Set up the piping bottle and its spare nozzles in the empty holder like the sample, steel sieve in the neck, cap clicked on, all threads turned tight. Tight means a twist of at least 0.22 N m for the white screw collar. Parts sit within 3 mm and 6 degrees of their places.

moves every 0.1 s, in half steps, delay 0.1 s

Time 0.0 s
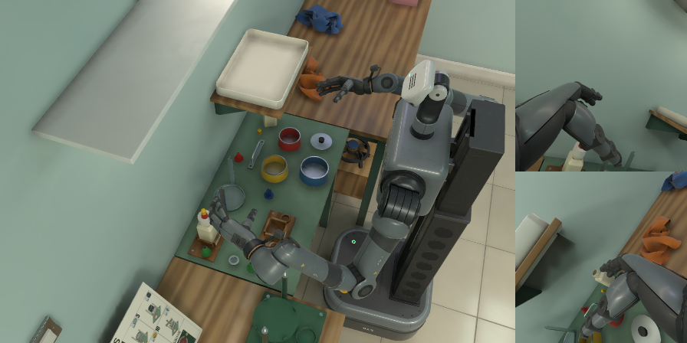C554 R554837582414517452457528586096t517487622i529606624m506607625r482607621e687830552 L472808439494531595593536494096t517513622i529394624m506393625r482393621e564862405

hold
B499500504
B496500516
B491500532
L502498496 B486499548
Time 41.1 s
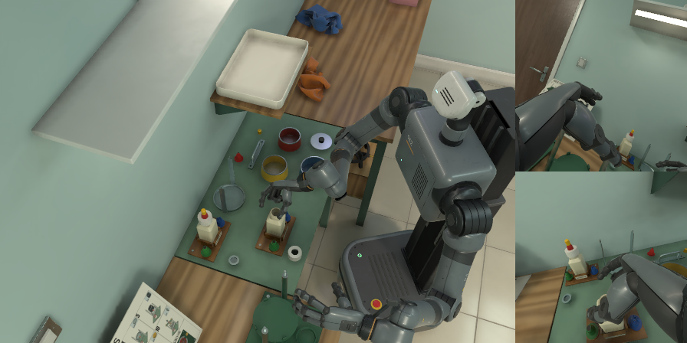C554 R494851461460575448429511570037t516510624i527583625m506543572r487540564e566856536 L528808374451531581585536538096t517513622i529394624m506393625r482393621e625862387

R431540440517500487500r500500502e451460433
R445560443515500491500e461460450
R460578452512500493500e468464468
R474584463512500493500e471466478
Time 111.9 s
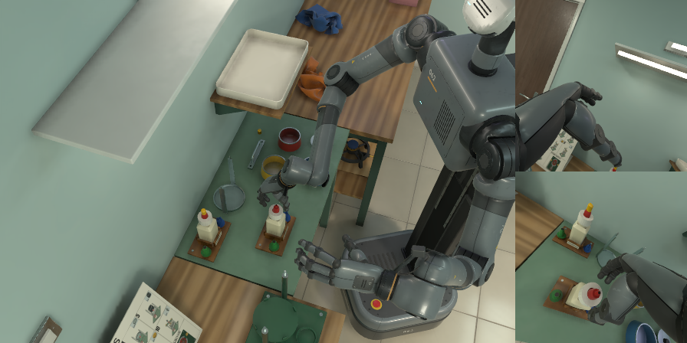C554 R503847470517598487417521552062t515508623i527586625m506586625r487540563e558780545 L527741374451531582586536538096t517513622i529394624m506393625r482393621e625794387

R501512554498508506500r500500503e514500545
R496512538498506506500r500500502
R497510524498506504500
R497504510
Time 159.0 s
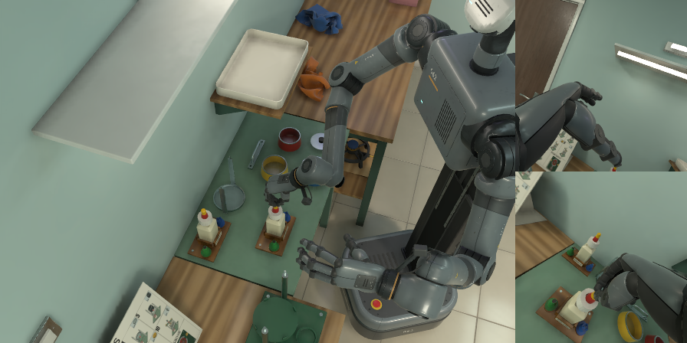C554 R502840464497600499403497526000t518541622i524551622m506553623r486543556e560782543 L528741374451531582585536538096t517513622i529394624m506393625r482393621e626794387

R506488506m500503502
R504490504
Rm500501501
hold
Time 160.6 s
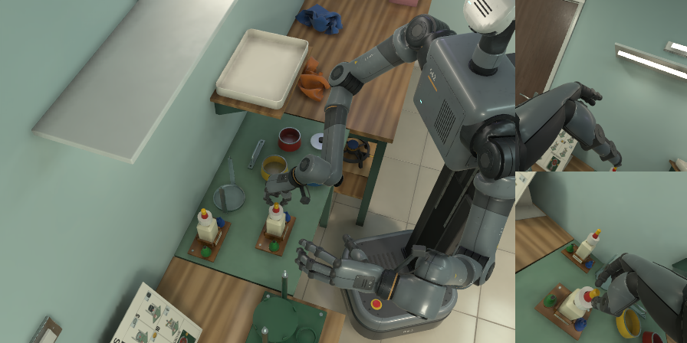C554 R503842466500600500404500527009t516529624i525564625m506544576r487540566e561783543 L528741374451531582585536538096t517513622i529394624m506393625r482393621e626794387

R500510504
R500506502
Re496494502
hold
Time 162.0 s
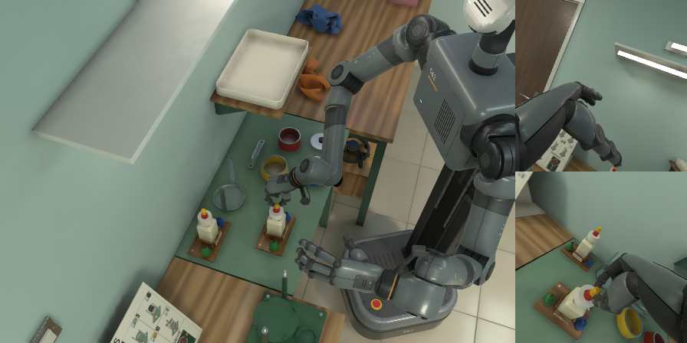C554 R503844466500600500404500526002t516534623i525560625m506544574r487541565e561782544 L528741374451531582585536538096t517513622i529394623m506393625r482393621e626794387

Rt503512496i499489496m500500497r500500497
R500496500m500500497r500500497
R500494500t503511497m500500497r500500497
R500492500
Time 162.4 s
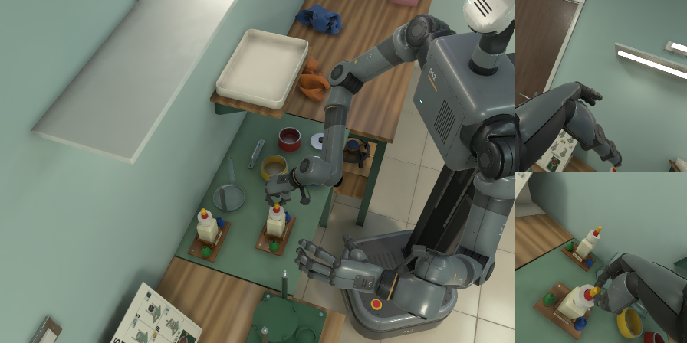C554 R503844466500600500404500526001t516535623i525559624m506544569r487541561e561782544 L528741374451531582585536538096t517513622i529394623m506393625r482393621e626794387

R500494500m500500497r500501497
hold
hold
Rm500500497r500501498
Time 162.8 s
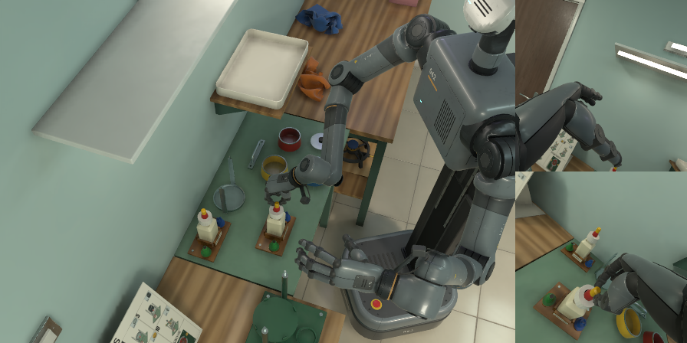C554 R503843466500600500404500527001t516534623i525559624m506544566r487541558e561782544 L528741374451531582585536538096t517513622i529394624m506393625r482393621e626794387

hold
hold
R502502500
R502504500
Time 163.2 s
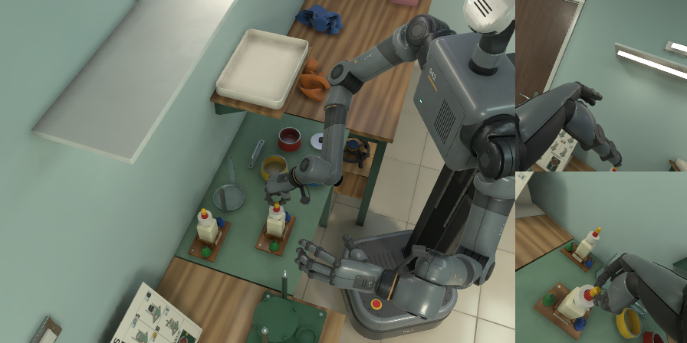C554 R503843466500600500404500526001t516534623i525559624m506544564r486542556e561782544 L528741374451531582585536538096t517513622i529394624m506393625r482393621e626794387

R500506500
R500504500
hold
hold
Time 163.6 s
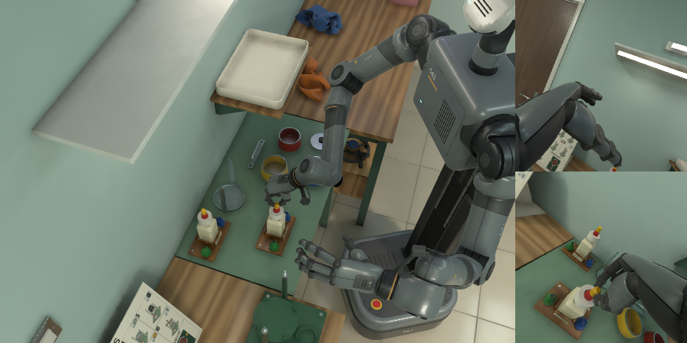C554 R503844466500600500404500526001t516534623i525559624m506544564r486542556e561782544 L528741374451531582585536538096t517513622i529394624m506393625r482393621e626794387

hold
R500500502500498500500t502506498i499494498
Rt499500500i500499500
R500498500500498500500t500499500i500501500
R500496500500498500500t500498500i500502500
R500488500500498500500i500502500
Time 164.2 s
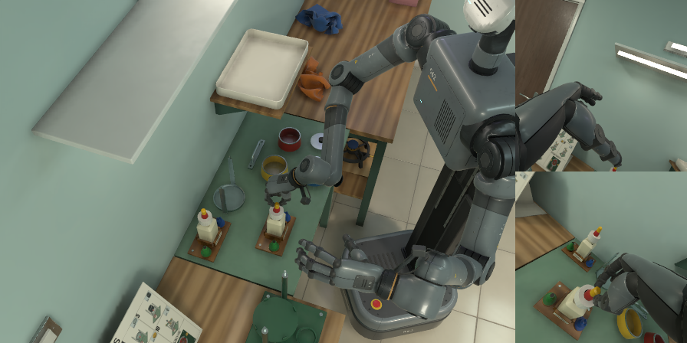C554 R503844466500600500403500525003t515533623i525561625m506544564r486542556e561782544 L528741374451531582585536538096t517513622i529394624m506393625r482393621e626794387

R502476502t500498500i500502500
R504464504498500500500t501491500i501508500m500499504r500499504
R505458512494500502500t501485500i501514500m500499507r500498506
R512458537484500505500t501481500i502518500m500499507r500498508
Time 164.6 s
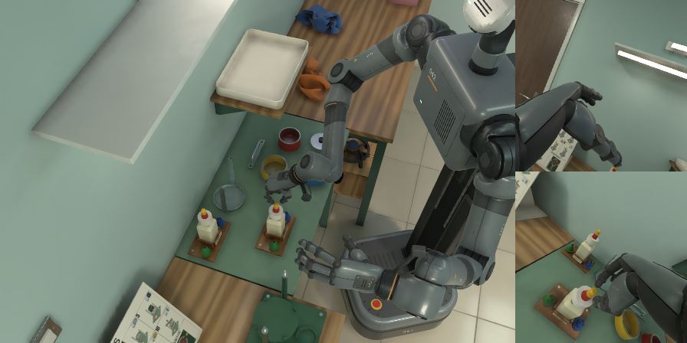C554 R503839467500600499403500524008t516530623i525564625m506544564r487542557e561781546 L528741374451531582585536538096t517513622i529394624m506393625r482393621e626794387

R519460559474502507500t500484500i501515500m500500506e535490596
R524462571468502508500t500490500m500501505r500500504e548484609
R526462571468502508500e557478607
R523468561474502507500
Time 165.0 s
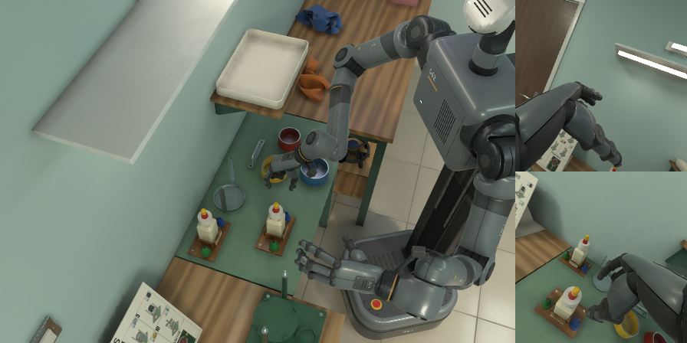C554 R507830477495598482403500525036t516510623i527583625m506543573r487540565e567779564 L528741374451531582586536538096t517513622i529394624m506393625r482393621e626794387

R518476547480502505500r500500501
R513484529486500503500
R507490516490500503500
R502496508494500502500
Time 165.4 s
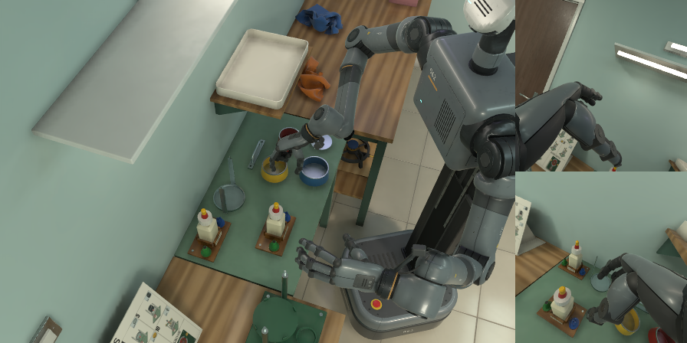C554 R511824487491594467403500526039t516508623i527584625m506544575r487540566e577775579 L528741375451531582585536537096t517513622i529394624m506393625r482393621e626794387

hold
R500502502
hold
hold
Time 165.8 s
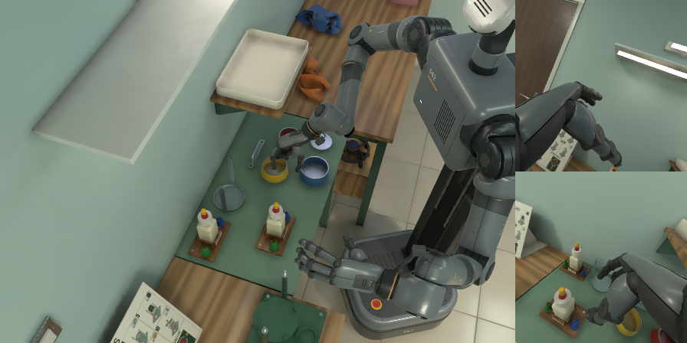C554 R511824488490593464403500526039t516508623i527584625m506544575r487540567e579774581 L528741375451531582585536538096t517513622i529394624m506393625r482393621e626794387

hold
hold
hold
hold
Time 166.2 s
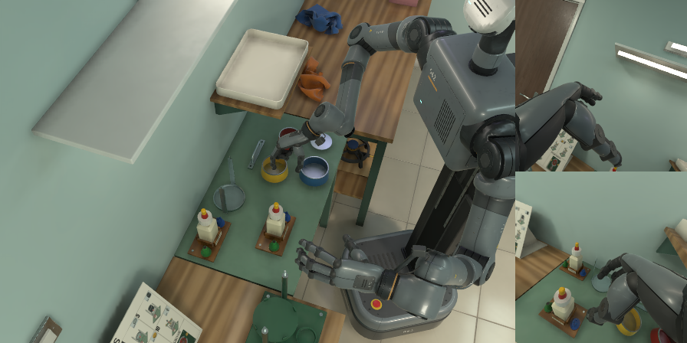C554 R511824488490593464403500526039t516508623i527584625m506544575r487540567e579774581 L528741374451531582585536538096t517513622i529394624m506393625r482393621e626794387

hold
hold
hold
hold
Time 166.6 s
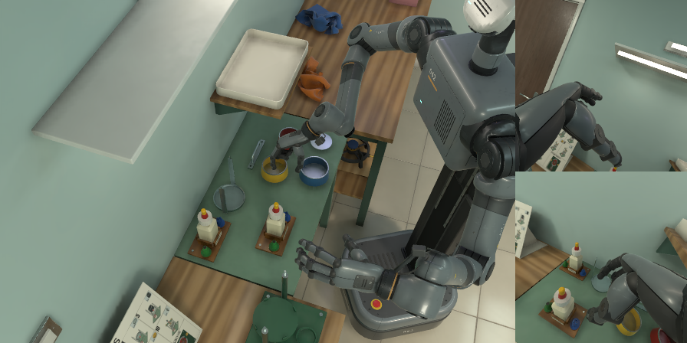C554 R511824488490593464403500526039t516508623i527584625m506544575r487540567e579774581 L528741374451531582585536538096t517513622i529394624m506393625r482393621e626794387

done
